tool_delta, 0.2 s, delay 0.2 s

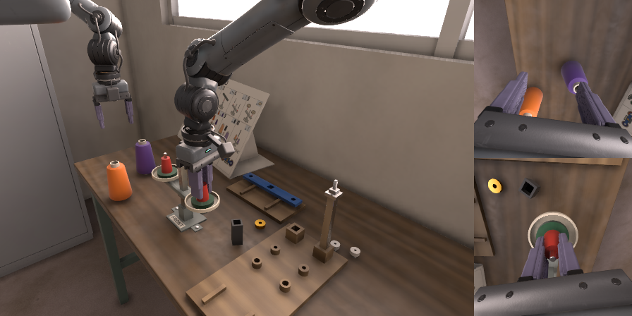R -80 391 595, 0 100 0, -58 0 -82, 20. L -377 344 910, 0 100 0, 87 0 49, 76. Base. Camera 528, 0 46 89, 100 -1 0

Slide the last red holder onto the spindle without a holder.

R500500501500500500516 L500500500 B500500500
